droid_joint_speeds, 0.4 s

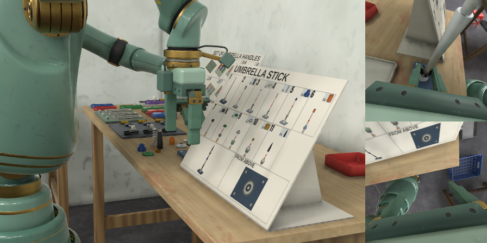R joints 13 130 -32 140 113 -49 46, 291 -407 161, 0 0 -100, 0 -100 0, 110. L joints 76 27 -87 97 -104 47 -42, 473 -55 84, 0 -73 -68, -100 0 0, 27. Torso joints 253. Base. Camera -26 -1220 353, 36 91 -19, 93 -36 1

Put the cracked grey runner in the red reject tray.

[0.00, 0.00, 0.00, 0.00, 0.00, 0.00, 0.00, 0.00, 0.25, 0.06, 0.10, 0.21, 0.02, 0.21, 0.19, 0.89, 0.000, 0.000, 0.000, 0.000]
